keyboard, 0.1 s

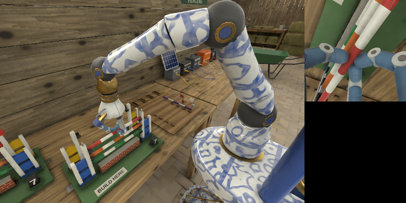R -142 399 423, 1 100 1, -73 0 69, 7, tips 0 -19 133, 6 4 133, -7 4 132. Base. Camera 1407, 0 53 85, 100 0 0

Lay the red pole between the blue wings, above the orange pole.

> f1 x7
